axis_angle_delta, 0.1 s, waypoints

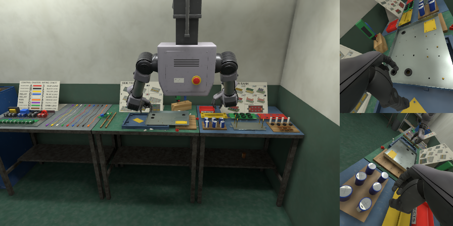R 525 -275 921, 0 -4 -100, 0 100 -4, 18, tips 15 30 124, 22 63 125, 5 63 125, -12 64 121, -32 64 109. L 527 330 878, -5 0 -100, -57 82 3, 50, tips 15 -1 124, 24 -89 125, 5 -44 74, -11 -40 66, -27 -37 59. Base. Camera -1154 15 1599, 91 6 -40, 6 -100 -1

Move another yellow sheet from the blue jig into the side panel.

right position: 0.0 0.0 0.0; rotation: 0.25 -0.40 -0.88 0.3; gripper: 1.8; thumb: 0.0 0.0 0.0; index: 0.0 0.0 0.0; middle: 0.0 0.1 0.0; ring: 0.0 0.0 0.0; little: 0.0 0.0 0.0
left position: 0.7 6.1 -1.6; rotation: 0.02 -0.15 0.99 13.7; gripper: 3.8; thumb: 0.0 -0.9 -0.9; index: 0.0 0.8 -1.0; middle: 0.0 0.0 0.0; ring: 0.0 0.0 0.0; little: 0.0 0.0 -0.1
base: 0.0 0.0 0.0
